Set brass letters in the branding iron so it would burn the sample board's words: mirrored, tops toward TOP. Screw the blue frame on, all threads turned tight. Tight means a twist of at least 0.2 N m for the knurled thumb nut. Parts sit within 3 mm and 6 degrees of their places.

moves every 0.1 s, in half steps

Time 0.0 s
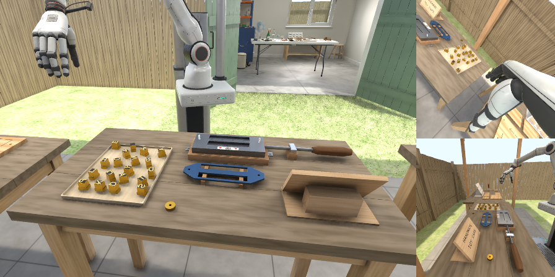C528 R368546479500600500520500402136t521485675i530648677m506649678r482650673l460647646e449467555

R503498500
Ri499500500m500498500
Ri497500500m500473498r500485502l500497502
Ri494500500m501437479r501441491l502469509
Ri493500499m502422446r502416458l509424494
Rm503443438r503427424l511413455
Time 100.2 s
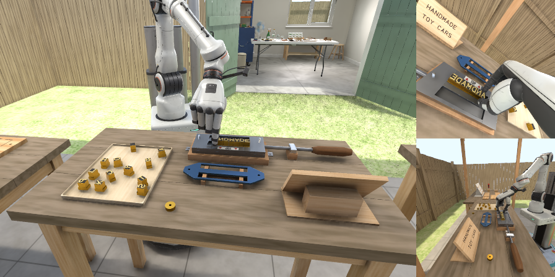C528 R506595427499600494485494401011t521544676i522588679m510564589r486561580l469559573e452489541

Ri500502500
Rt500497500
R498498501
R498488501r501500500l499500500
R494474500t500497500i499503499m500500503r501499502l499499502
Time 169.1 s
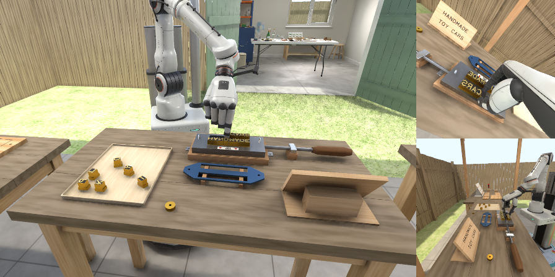C528 R516595437499600494486494401006t522547676i523584679m510564589r486561580l469560572e452489542

R498490501
R498480501497500500500
R496472501493500501500
R494470502488500502500
R494476505488500502500
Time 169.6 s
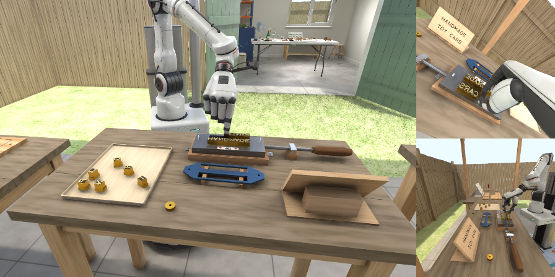C528 R516590437498599489486489402006t522547676i523584679m510564589r486561580l469560572e449489545

R494482505488500502500
R497490503493500501500
R498496501497500500500
hold
hold
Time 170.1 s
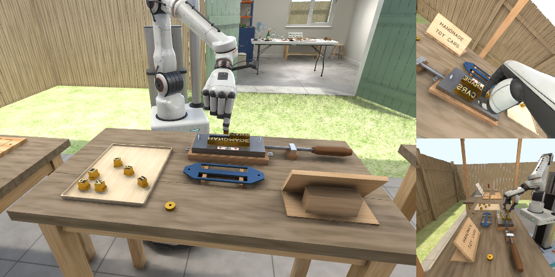C528 R515588437497599483486483402006t522547676i523584679m510564589r486561580l469560572e447489547

hold
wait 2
R502518499
R503534497
R502530499
R498510501
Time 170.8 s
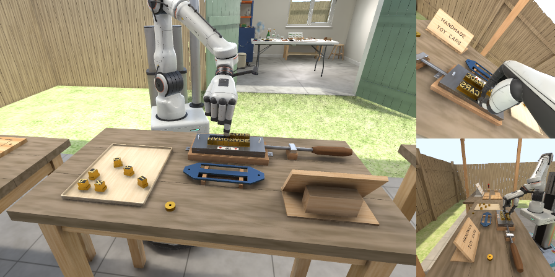C528 R516593437497599484486483402006t522547676i523584679m510564589r486561580l469560572e450489544

R498500504
R500500506
R500502503506500500500
R499504498512500498500
R499506493514500498500
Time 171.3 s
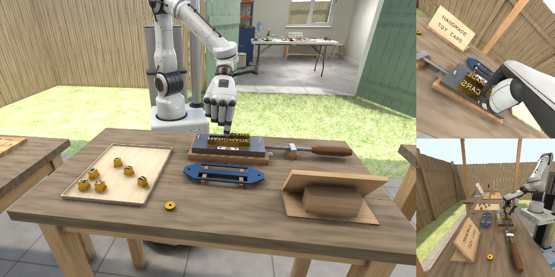C528 R516594437498599489486489402006t522547676i523584679m510564589r486561580l469560572e450489544

R499506493513500497500
hold
R499498498502500499500
hold
hold
R498500501t502509497i501491497
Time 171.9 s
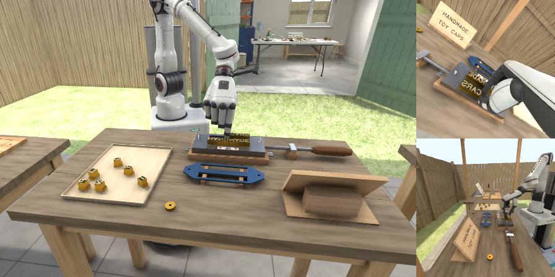C528 R516595437499600494486493401006t522547676i523584679m510564589r486561580l469560572e452489542

Rt500503499i500497499
Rt500499500i500501500
Rt500499500
Rt500498500i500502500
Rt500498500i500502500
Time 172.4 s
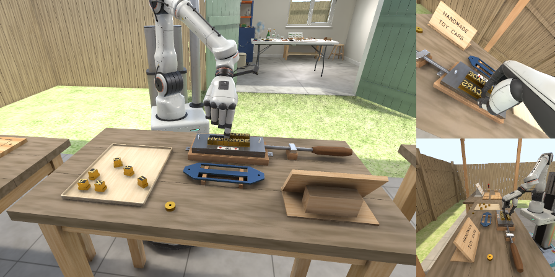C528 R516595437499600493486493401009t522545676i523586679m510564589r486561580l469560572e452489542

Rt500496500i499504500
Rt500497500i499505500m500499502r500499502l500499502
Rt500499500i499503499m500500503r500500505
Rm500496506r500500505l501496504
R497496500m500497505r500500504l502497504
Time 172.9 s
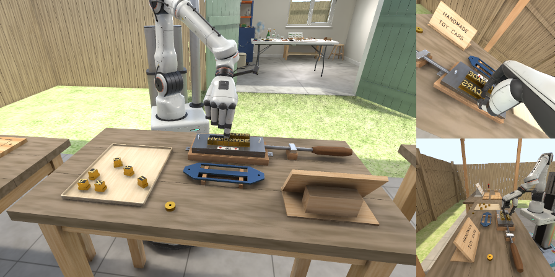C528 R516595437499600493486493401012t522542676i522589678m510561594r486561584l469557575e452489542

R497486500i500503501m500498504
R493472498500502500500t499497500i499507501m499501505r500499502l501500502
R473464486500516500500t499494500i499509500m499502505r500500503l500500502
R447464474500536500500i499505500m499501506r500500503l500500502
R420478460501554502500i500501500m500502505r500500503l500500502
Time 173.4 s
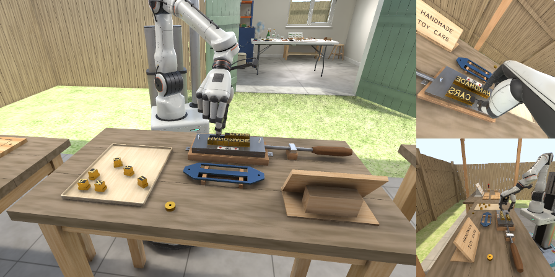C528 R508588433498600494468493405022t521537676i521598678m509562601r486560588l469556579e451489543

R401492450501566502500i500499500m500500503r500500503l501500502
R391500445500572500500m500500503l501500502
R389500442500574500500r500499502l501500502
R387500443500576503500m500500502l500500503
R388502445501576504500r500499501
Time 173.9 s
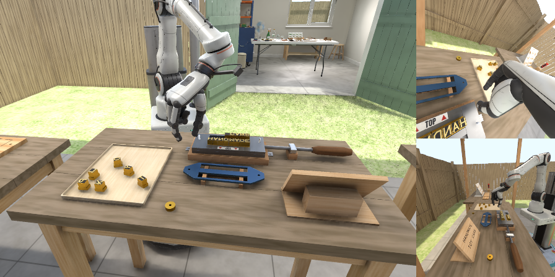C528 R480587418496600497416495446022t521536676i522597678m509562605r486559592l470555583e458490530

R388502445500574503500r500499501l500500503
R386502442500576503500r500499501
R388502445500574503500r500499501
R388504445500574503500r500499501
R399506451500566503500r500499501
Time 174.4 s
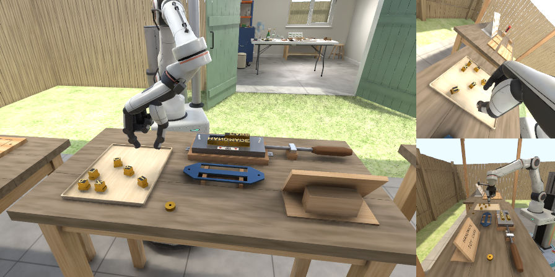C528 R450588403495600501401495511022t521536676i522597678m509562605r486558593l469555585e462498505

R412512457500558503500
R435522469500542503500
R459532482500524503500
R481530493500512503500
R494522500
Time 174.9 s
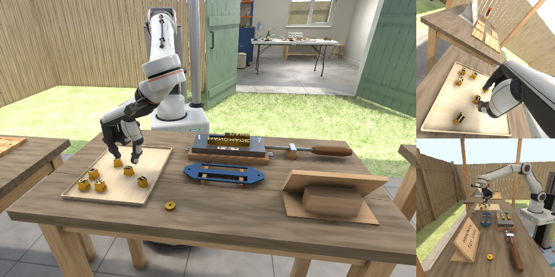C528 R438595397495600503408494539022t521536676i522597678m509562605r486557594l469555585e459509488

R498510501
hold
hold
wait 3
R503498503
hold
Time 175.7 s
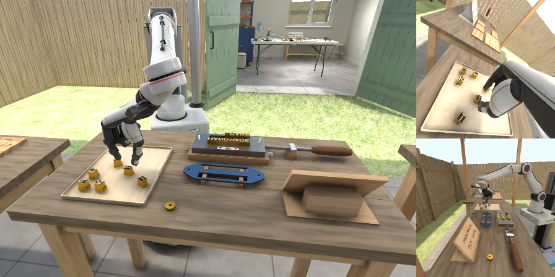C528 R438595397494600502408494538022t521536676i522597678m509562605r486557594l469555585e459509488

hold
hold
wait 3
R500508503499500498500t500504500i500495500
R498520504
R498528504t500504500i500495500
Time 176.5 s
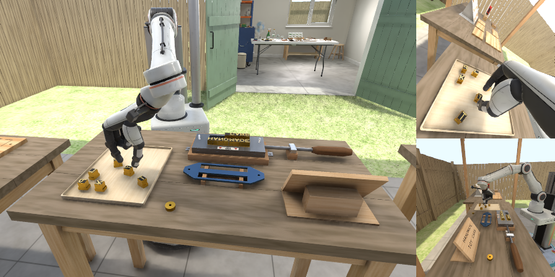C528 R438599398495600502408494538017t521540676i522593678m509562605r486557594l469555585e459509488

R498530501i500497499l501500499
R500526500t501506499i501493498m500500498r500500498l501500497
R500518503t500503500i500496500m500500501r500500501l501500500
R500508503t500503501r500500501
Rt499502501i499499501r500500501l500500501
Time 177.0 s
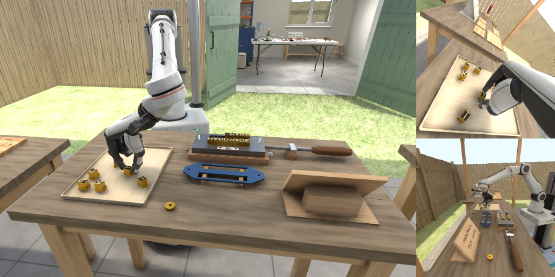C528 R438604398495600502408494538010t521544677i522589678m509562606r486557594l470555585e459510486

Rt500504500i500496500
Rt500506500i500495500
Rt500506500i501495500
Rt500503499i500497499m500500499
R498498501502500499500t500507497i501493497m500500497r500500497l500500498
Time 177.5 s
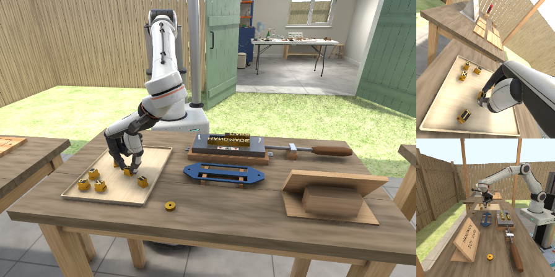C528 R438604398495600502408495538006t521547677i522586679m509562606r486557594l470555584e459510487

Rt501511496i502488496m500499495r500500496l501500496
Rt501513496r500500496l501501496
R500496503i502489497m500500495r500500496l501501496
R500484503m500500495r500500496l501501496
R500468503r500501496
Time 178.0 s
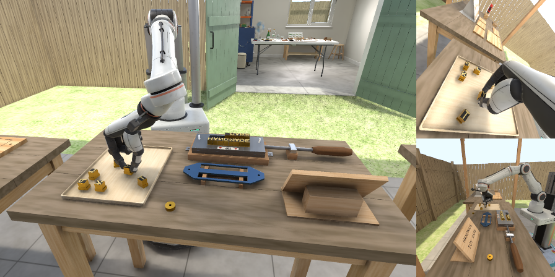C528 R438602398495600502408495538004t521548676i523585678m509562598r486557587l470557578e459510487

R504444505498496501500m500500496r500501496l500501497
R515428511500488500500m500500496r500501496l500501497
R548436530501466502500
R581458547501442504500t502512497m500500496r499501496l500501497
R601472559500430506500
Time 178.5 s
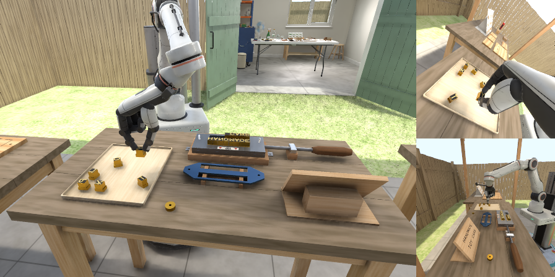C528 R451588405493600501401493508000t522554675i524579676m510562592r486558581l470558574e461501500

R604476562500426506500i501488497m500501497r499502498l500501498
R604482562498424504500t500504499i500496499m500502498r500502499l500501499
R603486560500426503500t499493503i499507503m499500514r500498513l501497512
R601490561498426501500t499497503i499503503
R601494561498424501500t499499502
